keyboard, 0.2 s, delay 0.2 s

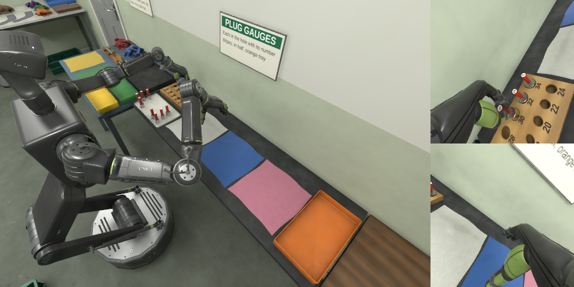R -23 616 701, 0 100 0, 77 0 64, 96, tips 15 -12 123, 21 106 124, 4 106 125, -13 107 122, -28 104 102. L -211 703 1099, 2 100 2, -98 2 -18, 4, tips 16 -37 124, 24 -53 125, 7 -60 126, -10 -43 56, -22 -42 51. Base. Camera 794, -1 75 66, 100 1 0

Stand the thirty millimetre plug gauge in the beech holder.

L> f5 w1 x4
